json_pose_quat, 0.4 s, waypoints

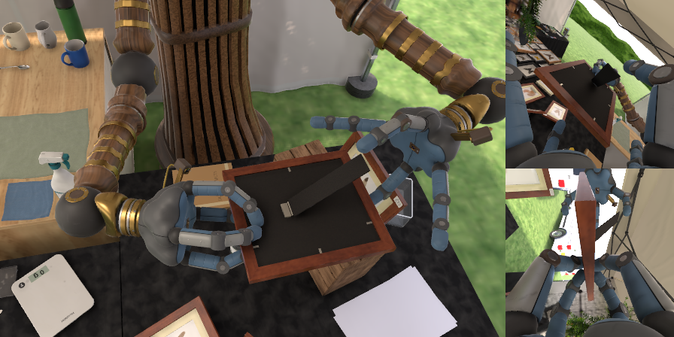R 908 -314 604, 56 83 10, 54 -45 71, 16, tips 0 -21 174, 16 0 171, 3 14 170, -17 -4 172. L 909 -125 635, 9 -98 -17, -13 -18 98, 162, tips 0 91 178, 146 0 157, 0 -91 179, -146 0 158. Camera 1116 -469 1154, -47 30 -83, 44 89 7
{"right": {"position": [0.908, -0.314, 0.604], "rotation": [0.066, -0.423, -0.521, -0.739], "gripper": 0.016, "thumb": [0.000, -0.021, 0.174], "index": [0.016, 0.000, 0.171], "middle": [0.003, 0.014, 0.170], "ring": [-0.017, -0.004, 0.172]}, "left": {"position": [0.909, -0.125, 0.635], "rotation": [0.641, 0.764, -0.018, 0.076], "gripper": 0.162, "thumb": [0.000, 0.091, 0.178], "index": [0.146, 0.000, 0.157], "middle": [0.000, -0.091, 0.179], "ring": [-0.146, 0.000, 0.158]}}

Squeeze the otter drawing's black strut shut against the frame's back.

{"right": {"position": [0.907, -0.315, 0.606], "rotation": [0.069, -0.423, -0.516, -0.742], "gripper": 0.001, "thumb": [0.003, -0.012, 0.170], "index": [-0.006, -0.012, 0.153], "middle": [-0.012, -0.006, 0.153], "ring": [-0.010, 0.011, 0.168]}, "left": {"position": [0.911, -0.147, 0.627], "rotation": [0.649, 0.759, -0.003, 0.061], "gripper": 0.130, "thumb": [0.000, 0.079, 0.178], "index": [0.145, 0.000, 0.158], "middle": [0.000, -0.070, 0.178], "ring": [-0.145, 0.000, 0.158]}}
